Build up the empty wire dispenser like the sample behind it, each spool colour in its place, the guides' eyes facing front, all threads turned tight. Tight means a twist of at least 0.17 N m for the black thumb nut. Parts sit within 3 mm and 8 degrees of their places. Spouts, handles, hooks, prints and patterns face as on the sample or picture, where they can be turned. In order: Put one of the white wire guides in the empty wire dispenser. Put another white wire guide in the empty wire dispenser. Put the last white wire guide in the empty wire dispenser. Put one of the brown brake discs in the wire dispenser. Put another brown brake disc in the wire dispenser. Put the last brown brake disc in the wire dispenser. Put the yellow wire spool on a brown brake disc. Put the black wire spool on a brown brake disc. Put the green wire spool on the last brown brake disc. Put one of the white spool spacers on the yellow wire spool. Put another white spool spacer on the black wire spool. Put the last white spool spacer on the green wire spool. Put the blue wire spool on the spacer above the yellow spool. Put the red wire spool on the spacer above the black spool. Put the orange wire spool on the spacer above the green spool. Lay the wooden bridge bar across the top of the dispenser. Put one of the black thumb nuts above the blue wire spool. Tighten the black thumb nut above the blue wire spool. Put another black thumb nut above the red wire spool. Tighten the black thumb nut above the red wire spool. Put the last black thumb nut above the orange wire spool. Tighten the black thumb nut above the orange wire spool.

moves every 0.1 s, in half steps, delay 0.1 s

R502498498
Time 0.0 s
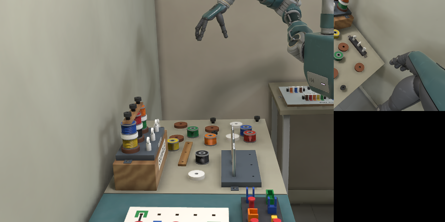C517 R543564709501600500403501477096t515488623i521606624m504606625r487607622l472604602e635539756

R500494498
R500480498e500486502
R503464496e500468502
R503452496e502456502
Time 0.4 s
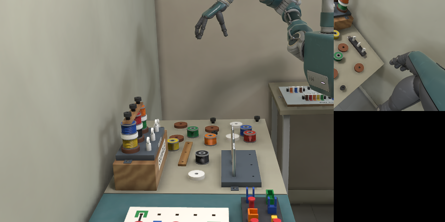C517 R543561710501600500403501477096t515488623i521606624m504606625r487607622l472604602e635538756

R503446496e500454500
R500446498e498456500
R500454498e500462502
R502460498e500464502
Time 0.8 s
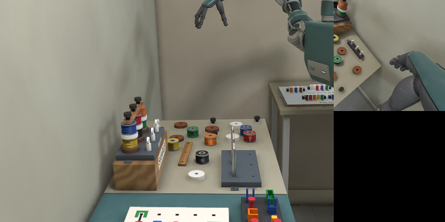C517 R543550709501600500403501477096t515488623i521606624m504606625r487607622l472604602e635527755

R502466498e501466504
R503478496e501474504
hold
R500498498
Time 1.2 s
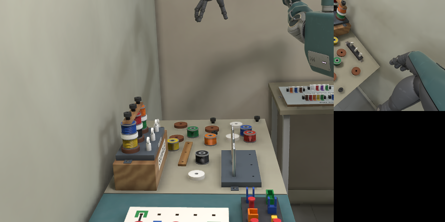C517 R544545709501600500403501477096t515488623i521606624m504606625r487607622l472604602e635520756

hold
hold
hold
B500503504
B499511517
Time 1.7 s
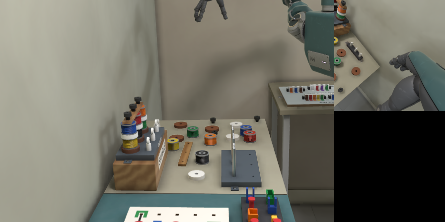C517 R543545710501600500403501477096t515488623i521606624m504606625r487607622l472604602e635520756

B498522536
B497532552
B497536556
B498532550
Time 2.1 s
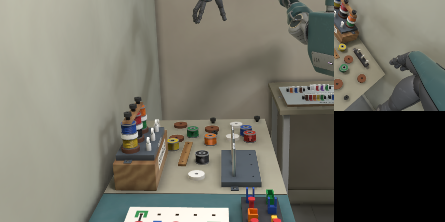C517 R540545692501600500405501468096t515488623i521606624m504606625r487607622l472604602e627519746

B499522535
R500500511 B499509515
hold
hold
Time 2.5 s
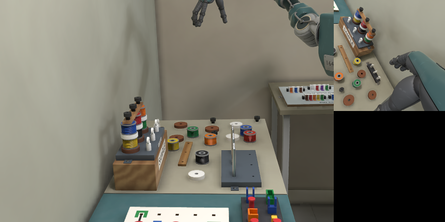C517 R539544667501600501409501458096t515488623i521606624m504606625r487607622l472604602e619520732

hold
hold
hold
hold
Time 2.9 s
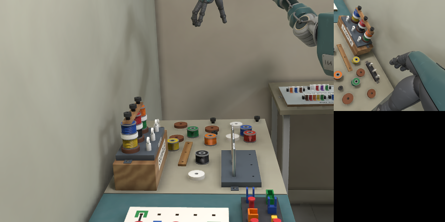C517 R539545671501600500409501458096t515488623i521606624m504606625r487607622l472604602e619519733

hold
hold
Rm500499500
Ri498500500m500485500r500492501l500499501
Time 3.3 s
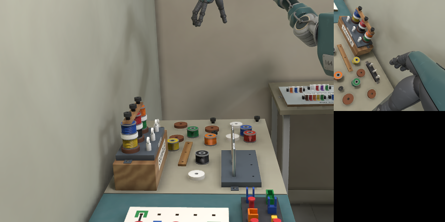C517 R539545670501600500409501458096t515488623i521606624m504606625r487607622l472604602e619520733

Ri496500500m500453485r500462496l502480507
Ri495500500m501445465r502437471l505448498
Rm502458453r502446450l507437471
Ri498500500m502482464r502473451l505458452
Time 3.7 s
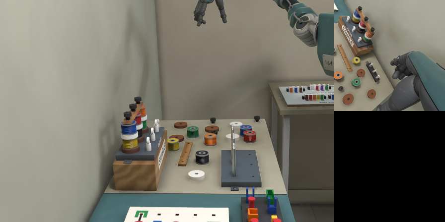C517 R539545670501600500409501458080t515488623i517606624m504562611r487567616l474581609e619520733

Rr501495472l502487461
Rl500500482
hold
R499504497t500505501i500495501m500500499r500500499l501500498
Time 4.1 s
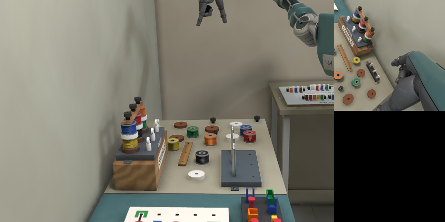C517 R539545670501600500409501458072t515488623i516605624m506544575r490540567l478539562e619520733

R492510499t500511501i500489501
R481524499500502500500t500512501i500489501
R470542499500504500500t500513500i500488500
R460560499500504500500t500512500i500487500
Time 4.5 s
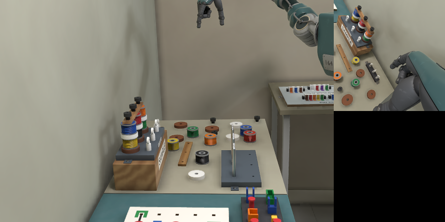C517 R537547670501600500409501459057t515498624i516595625m506544574r490540566l479539560e618520733

R451574500500506500500t500513500i500487500
R445582502500506500500t500514500i500487500
R445586502501506503500t500512500i500488500
R445586502501506503500t500510500i500488500e458524497
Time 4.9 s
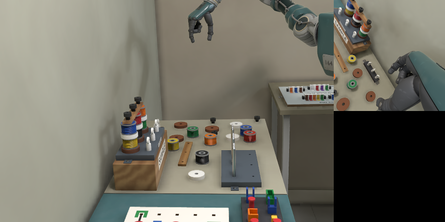C517 R526562671501600500407501462034t515513624i516580625m506544574r490540566l479539560e611524733

R445586502499506502500t500508500i500496500e455530495
R444588502499506502500t500507500i500496500e450542496
R444588502499506502500t500503500i499497500
R450578502502506501500i500498500
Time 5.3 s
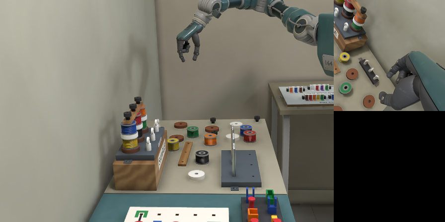C517 R514581672501600500406501466018t515524624i516570625m506544574r490540566l479539560e601531733

R461560500t501508498i501490498m500500498r500501498l500500498
R470550501499504502500t500502500i500498500m499500500r500501500l500500499
R471546502499504502500t499500500i499501500m500500501e477528493
R467552502501504503500t499497501i499504501r500500501l500500501e474482484
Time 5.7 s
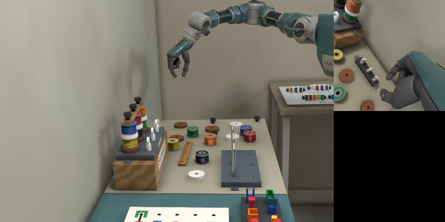C517 R505596672501600500405501469009t516530624i516563624m506544573r490540565l479539559e592544732

R463558503501504503500e465446469
R459564501500504500500e455450461
R454572503500506500500e446470456
R449582504499506502500e439484448
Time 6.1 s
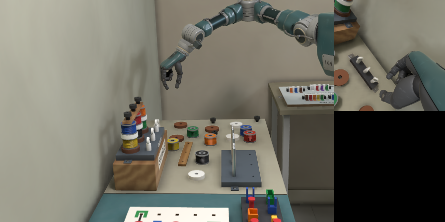C517 R496608673501600500404501472014t515527624i515567625m506544575r490540566l479539560e585536726

R449584504499506502500e436498445
R454578502499506502500
R463568503
R471554504501504503500
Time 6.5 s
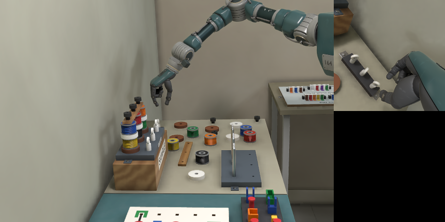C517 R485626673501600500403501476014t515527624i515567625m506544575r490540566l479539560e571535714

R484538502
R496526500
R503512499
hold
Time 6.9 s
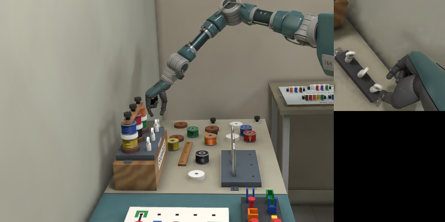C517 R480636674500600500403500477014t515527624i515567625m506544575r490540566l479539560e565538708

hold
R505500498500500500500
Rt500502500i500499500
R507508498t500506500i500495500
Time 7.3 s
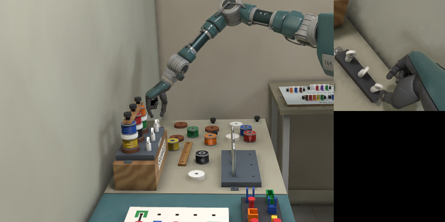C517 R480636674500600500403500477014t515527624i515567625m506544575r490540566l479539560e565538708

R510520497t500506500
R511528498t500505500i500495500
R508526497t500505500i500495500
R505518498t500505500i501495500
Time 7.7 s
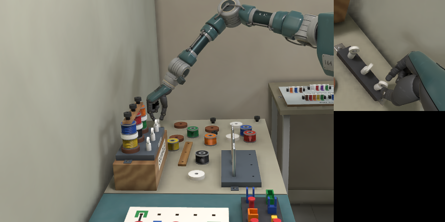C517 R481641674500600500403500477005t515533625i515562626m506544575r490540566l479539560e564539707

Rt500505500i501494500
Rt500505500i501494500
Rt500505500i500494500
Rt500505500i501494500
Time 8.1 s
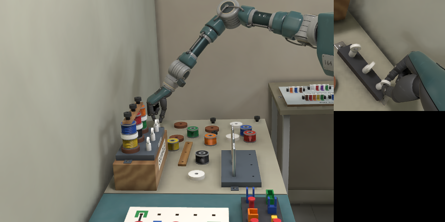C517 R481643674500600500403500477000t515538625i516556626m506544575r490540566l479539560e563540706

Rt500504498m500500499
Rt501508497i502492497m500500497r500500497l500501498
R508498497t501509496i501492496l501500497
R510498497t501511497i501490497m500500497r500500497l501501497
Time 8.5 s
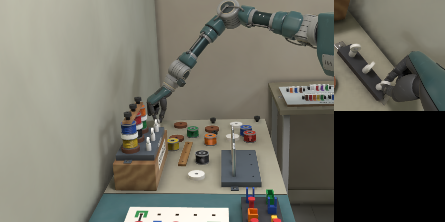C517 R481643674500600500403500477000t515539625i517553626m506544573r490540565l478539559e563540706

Rt501508498i501492498m500500497r500500497l501501498
Rt501506499i501493498m500500497r500500497l500500498
Rm500500497r500500497l500500498
R505496498t501509497i500496498m500500497r500501498l500500498
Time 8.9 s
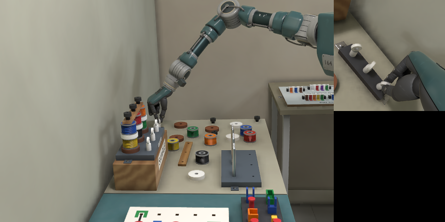C517 R482642674500600500403500477000t515538625i517552626m506544569r490540561l479540555e563540707

R505484498t502510497
R507468498
R522452498
R540442496500502500500
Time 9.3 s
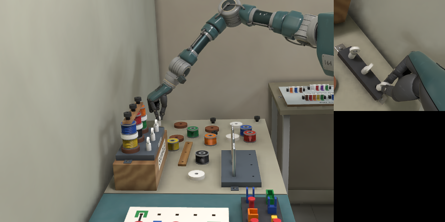C517 R482638674500600500403500478000t515537625i517551625m506544567r490541560l479540554e565539708

R557434497
R568430496500504500500
R570434497500504500500t502512496i501496498r500501499
R563442497500504500500t502513496i501495498m500501499r500501498l500501499e564528555
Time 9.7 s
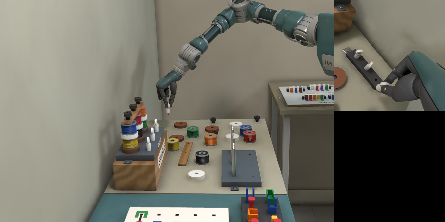C517 R494624674499600500402499480000t515537625i517551625m506544567r490541560l479540554e577537720

R548460497t502514496i501494498m500501498l500501498
R534478496t502515495i501493497m500501497r499501498
R518492498t502516495i501492497r499501498l500501498
Rt502512496i501495498
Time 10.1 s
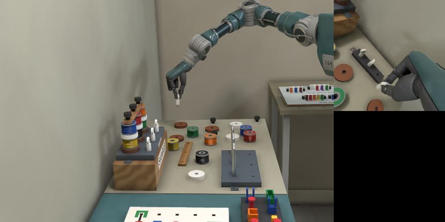C517 R503617673499600500402499481000t515538625i517551625m506545564r490542557l478541552e588543729

Rt502509497i500498499l501500500
Rm500499502r500499501l501499501
Rr500499502l501499502
Rt502511497m500499502
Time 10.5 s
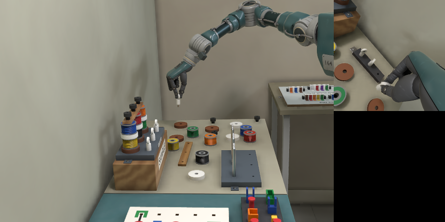C517 R503617673499600500402499481000t515537625i517551625m506544564r490542557l479541552e588543729

hold
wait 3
R504498500500502500500
R506498500
R509500499500504500500
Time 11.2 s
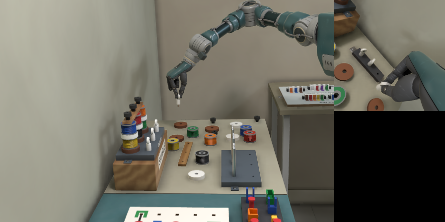C517 R503617674499600500402500482000t515537625i517551625m506544566r490542558l479541553e588543729

R511502498500504500500
R516504498500506500500e508516507
R518504498500506500500e510518508
R524506494500508500500e512514509
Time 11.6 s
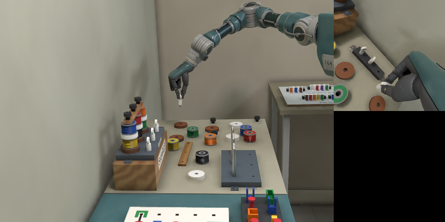C517 R505617673500600500401500486000t515537625i517551625m506544566r490542558l479541553e589545730

R528508489500510500500e510520508
R530510484500510500500e508530507
R530510477500510500500e504540506
R531510471500508500500e499540502
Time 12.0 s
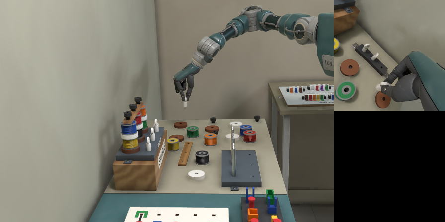C517 R511619671499600500400499492000t515537625i517551625m506544566r490542558l479541553e591549732

R529506464500506500500
R530506460500506500500
R528500455e486538492
R529498449500504500500e481534488
